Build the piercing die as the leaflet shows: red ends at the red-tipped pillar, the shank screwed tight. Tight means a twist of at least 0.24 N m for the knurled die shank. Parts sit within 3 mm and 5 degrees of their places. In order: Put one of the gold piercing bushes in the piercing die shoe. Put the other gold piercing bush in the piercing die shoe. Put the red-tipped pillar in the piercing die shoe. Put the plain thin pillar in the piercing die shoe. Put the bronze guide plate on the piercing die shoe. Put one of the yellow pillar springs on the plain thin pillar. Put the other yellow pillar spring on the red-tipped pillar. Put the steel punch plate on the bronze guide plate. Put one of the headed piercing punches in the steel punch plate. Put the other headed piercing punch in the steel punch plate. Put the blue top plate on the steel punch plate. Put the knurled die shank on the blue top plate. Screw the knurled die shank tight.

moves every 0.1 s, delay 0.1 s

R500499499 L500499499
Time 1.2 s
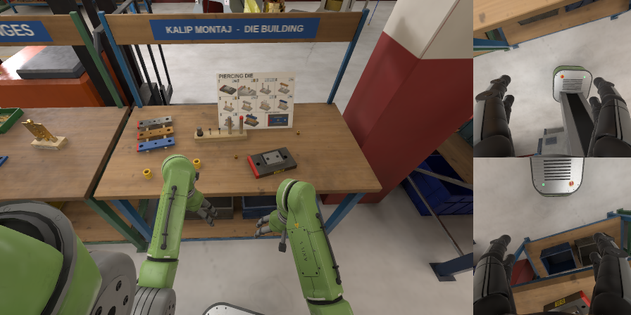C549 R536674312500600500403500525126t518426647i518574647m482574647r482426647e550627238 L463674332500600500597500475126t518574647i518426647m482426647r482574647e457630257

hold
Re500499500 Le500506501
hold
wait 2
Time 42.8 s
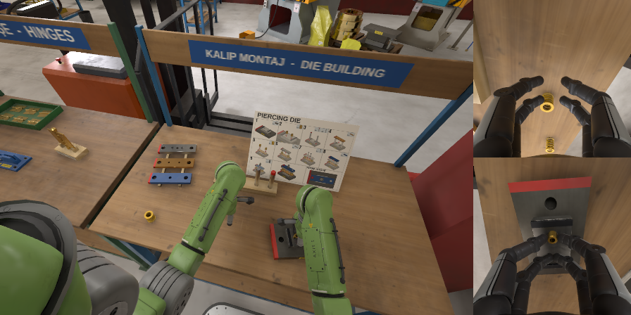C549 R559688317510599500500500600013t518486646i518516646m482508647r482494647e552638241 L490686336490600500494500400026t518521647i518479646m482479647r482521647e463633267

Rt500497500i500503500m500503500r500497500
Rt500493500i500507500m500511500r500488500
Rt500495500i500507500m500511500r500486500
Ri500504500
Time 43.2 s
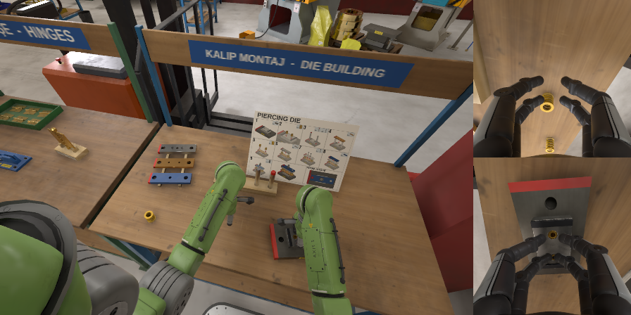C549 R559688317510599500500500600021t518483646i518519646m482512647r482491647e552638241 L490686336490600500494500400026t518521647i518479646m482479647r482521647e463633267

hold
hold
hold
R500492499t500498500i500502500m500502500r500498500
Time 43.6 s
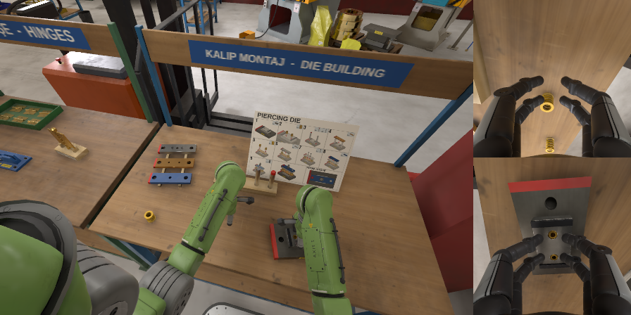C549 R559688317510599500500500600028t518479646i518523646m482521647r482479647e552638241 L490686336490600500494500400026t518521647i518479646m482479647r482521647e463633267

R500482499
R499473500i500501500m500502500
R499470499i500499500
R499473499
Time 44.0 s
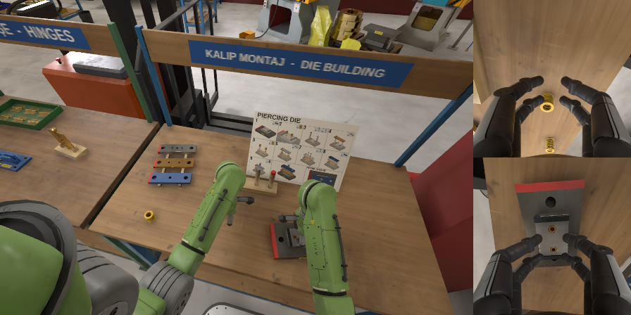C549 R559680318510599500500500600031t518478646i518525647m482522647r482478647e552636242 L490686336490600500494500400026t518521647i518479646m482479647r482521647e463633267

R500480499
R500490499
hold
R500500499
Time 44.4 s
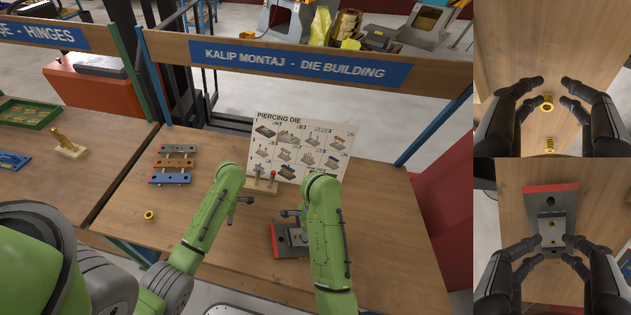C549 R559674317510599500500500600030t518477646i518523646m482523647r482477647e552632243 L490686336490600500494500400026t518521647i518479646m482479647r482521647e463633267

hold
B500500499
B498504493
B495510481
B492518467
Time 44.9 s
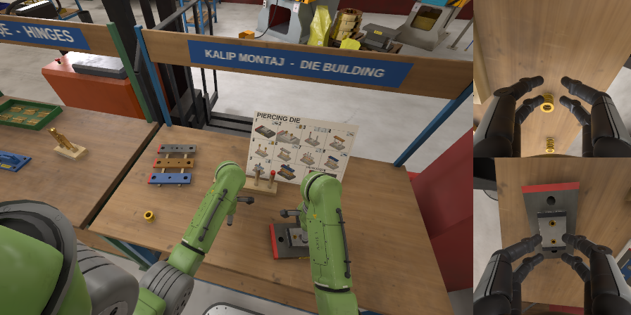C549 R558674317510600500500500600030t518477646i518523646m482523647r482477647e551632243 L490686336490600500494500400026t518521647i518479646m482479647r482521647e462633267

B489526454
B486533443
B484538434
B483541427
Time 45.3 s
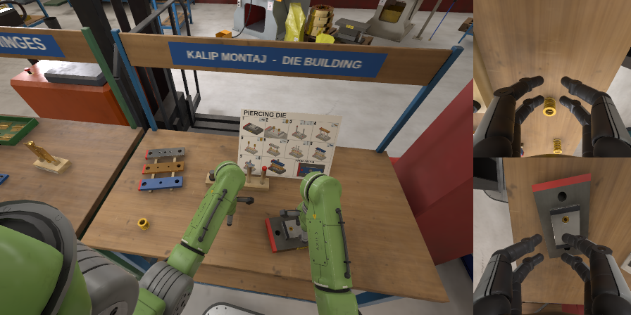C549 R558674317510600500500500600030t518477646i518523646m482523647r482477647e550632243 L489686336490599500494500400026t518521647i518479646m482479647r482521647e461633267

B483543423
B482544421
B483544422
B484541426
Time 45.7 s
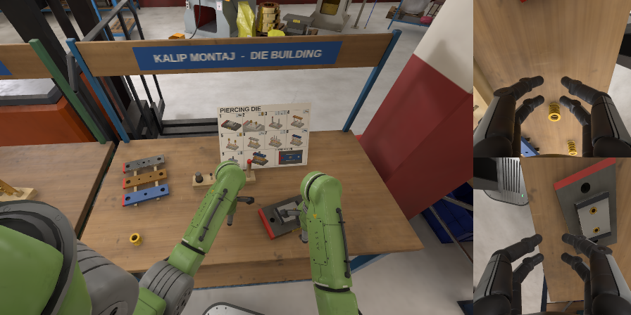C549 R559674318510599500500500600030t518477646i518523646m482523647r482477647e552632244 L490686337490600500494500400026t518521647i518479646m482479647r482521647e463633268

B485537433
B486532442
B488526453
B492519466
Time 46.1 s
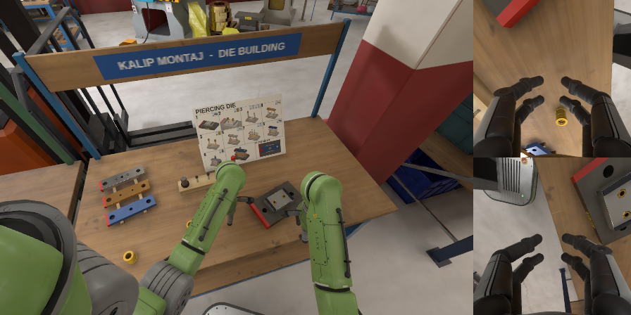C549 R559674318510599500500500600030t518477646i518523646m482523647r482477647e553632244 L491686337490600500494500400026t518521647i518479646m482479647r482521647e464633268

B495511480
hold
hold
hold
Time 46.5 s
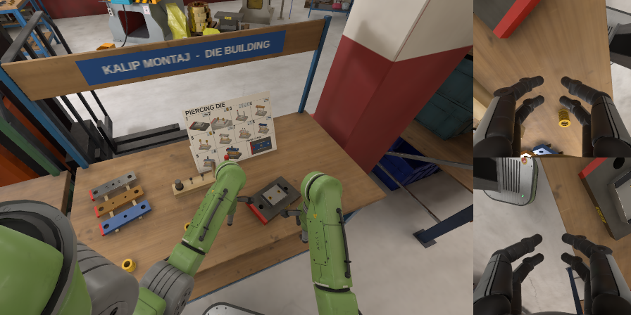C549 R559674318510599500500500600030t518477646i518523646m482523647r482477647e553632243 L491686337490600500494500400026t518521647i518479646m482479647r482521647e464633268

hold
hold
hold
hold
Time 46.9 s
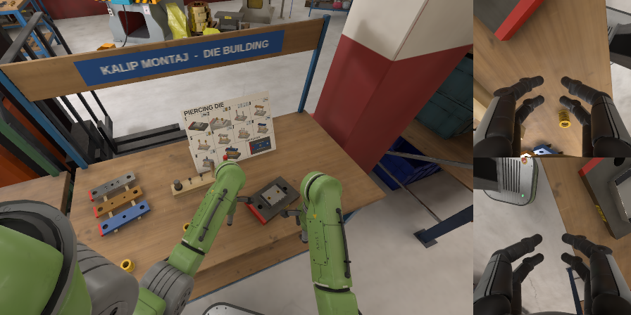C549 R558674317510600500500500600030t518477646i518523646m482523647r482477647e551632243 L490686336490600500494500400026t518521647i518479646m482479647r482521647e462633267

hold
hold
hold
hold
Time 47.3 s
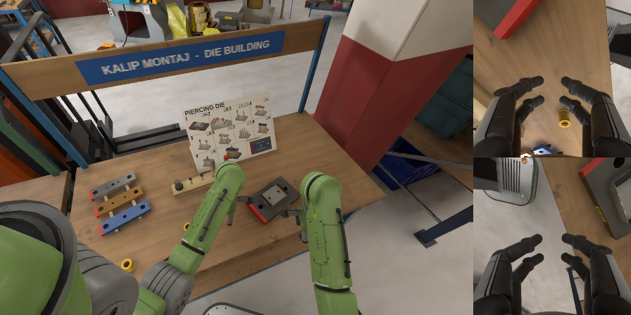C549 R559674318510599500500500600030t518477646i518523646m482523647r482477647e552632243 L490686336490600500494500400026t518521647i518479646m482479647r482521647e463633267

hold
hold
hold
R503497501500495500500t500498500i500501500m500502500r500498500 L499496505500504500500t500501500i500499500m500498500r500501500
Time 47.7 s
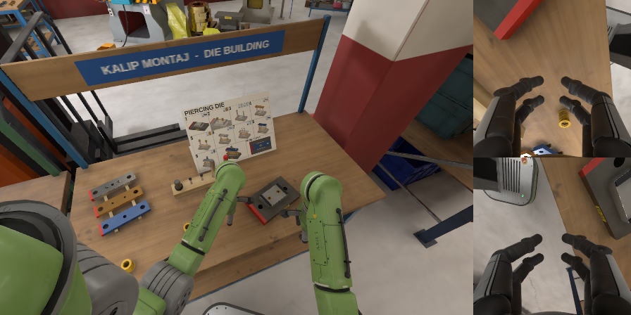C549 R559674317510599500500500600030t518477646i518523646m482523647r482477647e552632243 L490686336490600500494500400026t518521647i518479646m482479647r482521647e463633267

R506495502500489501500t500496500i500504500m500504500r500496500 L499492513500510500500t500505500i500495500m500495500r500505500
R509494503500479502500r500496500 L499487523500519500500
R510495503500470503500 L499484529500526500500
R510494504499465503500i500501500 L499481534501532500500
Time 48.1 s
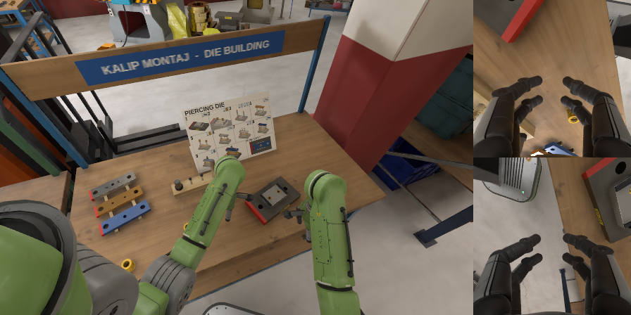C549 R561672319508600501484500599036t518474646i518526646m482526647r482474647e552631244 L490684342490600502480500402033t518525647i518476646m482476647r482524647e464632271

R510493504499463502500 L499481535501535501500
R510493504499461501500 L500479536501536501500
R509493504499461501500 L500479536502536501500
R510493504498461501500 L501479535502536501500
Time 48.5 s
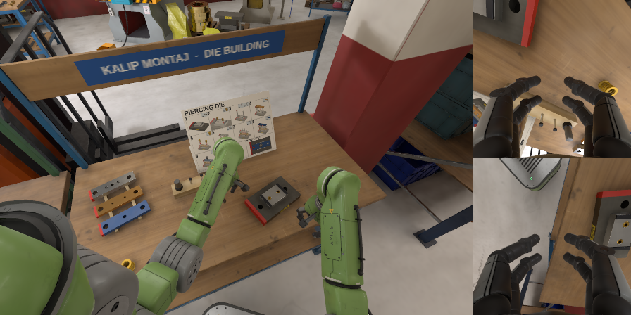C549 R565670320504600503437500577037t518474646i518527647m482527647r482473647e554628245 L490676357492599506437500423036t518526647i518474646m482474647r482526647e467630282

R510493504498461501500 L501480534503536502500
R510493504499461501500 L501479534503536502500
R510493504499462500500 L502479533504536501500
R510493504499462500500e503486508 L502478532505536500500
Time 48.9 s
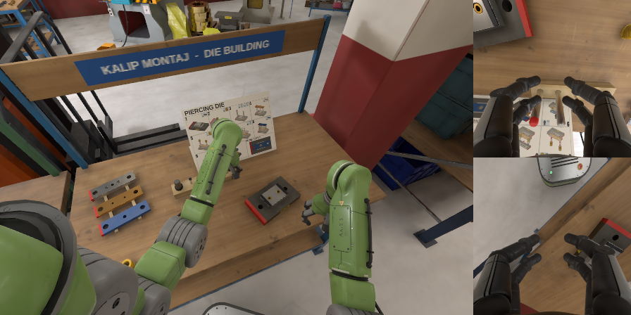C549 R569667322500600502405500532037t518474646i518527646m482527647r482473647e555623247 L490668372494599513407499464036t518526647i518474646m482474647r482526647e469627293

R509493504499461500500e503484508 L501479531505536500500e500493523
R509493504500461500500 L501479531505536500500e499492523
R510493504500461499500 L500480530506535499500e497491522
R510493505500461499500 L501483526506534498500e495491519
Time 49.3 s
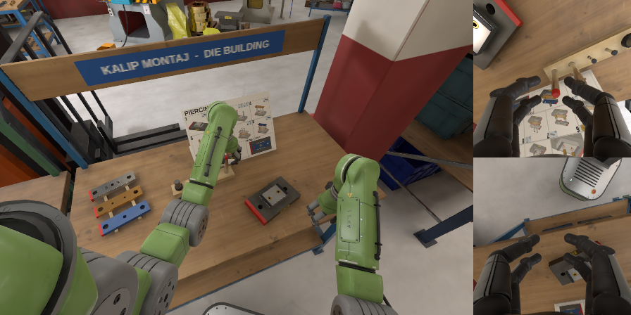C549 R573665324499600501403499477037t518474646i518527646m482527647r482473647e556617250 L491659386503598519401500515036t518526647i518474646m482474647r482526647e470623303

R509493504500461499500 L500490521506532497500e494494516
R510493504500461500500 L500499513505527497500e494500510
R510493504500461500500e505500510 L500506505504520498500e496501504
R510493504500462500500e505501510 L500510500502511499500
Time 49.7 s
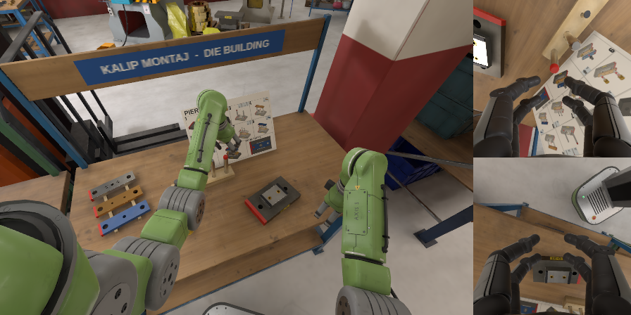C549 R577662327500600500430500428037t518474646i518527647m482527647r482473647e558612253 L492655395516596522418500557036t518526647i518474646m482474647r482526647e467620309

R509493503500462499500e504500509 L500509499e499500499
R509493503500464499500 L500506498
R508495503501468500500 L500502498501500500500
R507496503500476500500
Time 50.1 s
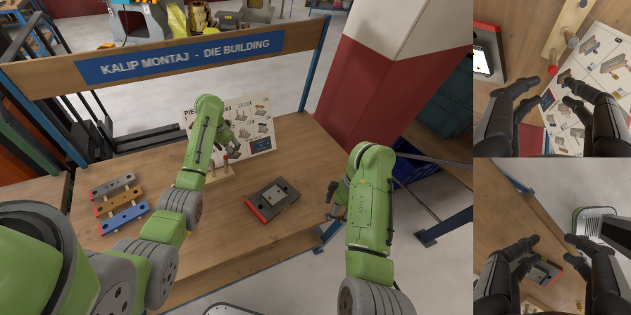C549 R581659329500600500477500403037t518474646i518527647m482527647r482473647e560612256 L492659395519596522424500565036t518526647i518474646m482474647r482526647e466620309

R506496502500485500500
R503497500500493500500e502504505 Le500502504
hold
R500499499
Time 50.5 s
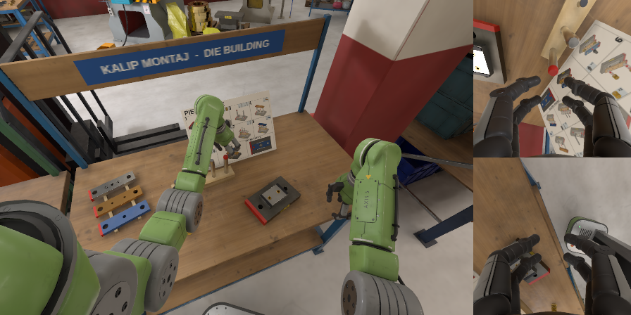C549 R584658330500600500502500400037t518474646i518527647m482527647r482473647e561611258 L492659395519596523424500565036t518526647i518474646m482474647r482526647e466621308

hold
hold
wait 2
L501499498
hold
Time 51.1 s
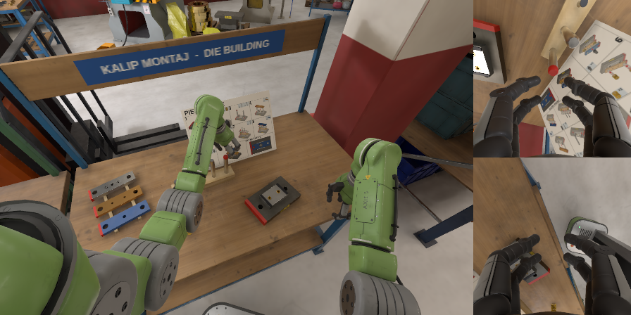C549 R584658330500600500502500400037t518474646i518527647m482527647r482473647e561611258 L492659395519596523424500565036t518526647i518474646m482474647r482526647e466621308

hold
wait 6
L499506500
L499515502
L499523501
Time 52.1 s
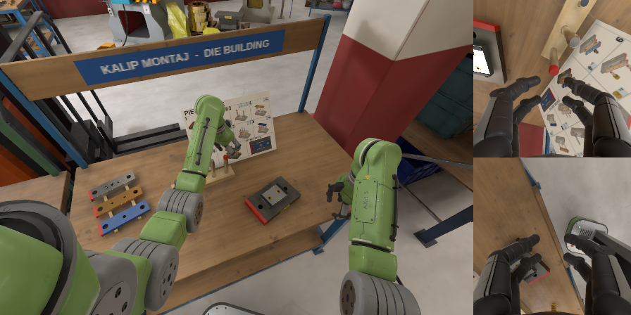C549 R584658330500600500502500400037t518474646i518527647m482527647r482473647e561611258 L492659395519596523424500565036t518526647i518474646m482474647r482526647e466622308

L499527500
L500530499
L500530499
L500525499
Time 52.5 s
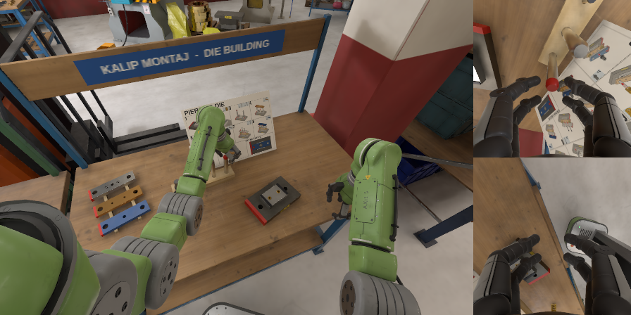C549 R584658330500600500502500400037t518474646i518527647m482527647r482473647e561611258 L492671396519596522424500565036t518526647i518474646m482474647r482526647e466624307

L499518498
L500509498
hold
hold
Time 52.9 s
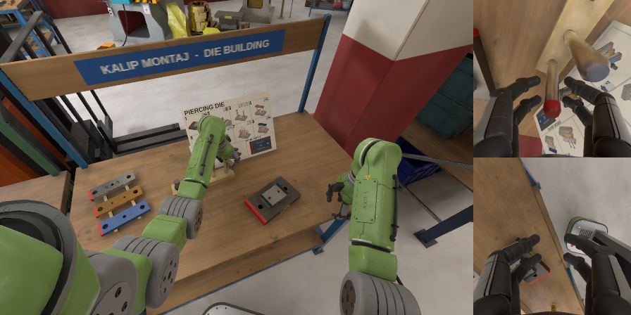C549 R584658330500600500502500400037t518474646i518527646m482527647r482473647e561611258 L492679396519596522424500565036t518526647i518474646m482474647r482526647e466626306

hold
Lt500495500i500505500m500505500r500495500
hold
Lt500495500m500505500r500495500
Lt500495500i500505500m500505500r500495500
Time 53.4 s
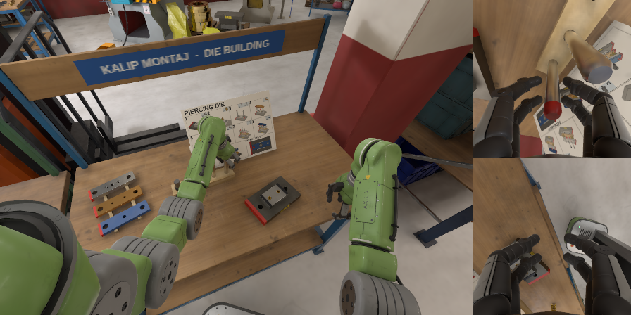C549 R584658330500600500502500400037t518474646i518527647m482527647r482473647e561611258 L492679396519596523424500565030t518523647i518477646m482477647r482523647e466627306

Lt500495500i500505500m500505500r500495500
Lt500495500m500505500r500495500
Lt500495500i500505500m500505500r500495500
Lt500495500i500505500m500505500r500495500
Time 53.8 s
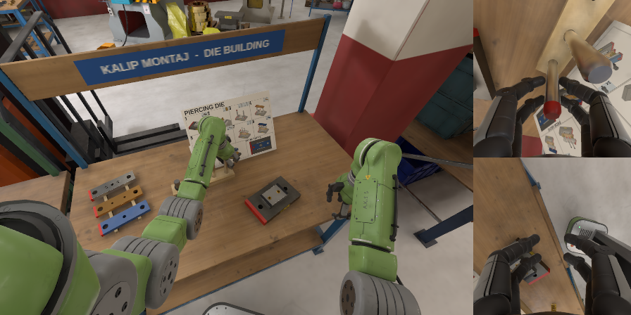C549 R584658330500600500502500400037t518474646i518527647m482527647r482473647e561611258 L492679396519596523424500565019t518517647i518482646m482483647r482517647e466627306

Lt500501500i500500499m500505500r500495500
Li500500499m500505500r500495500
Lt500501499m500505500r500495500
Lm500505500r500495500
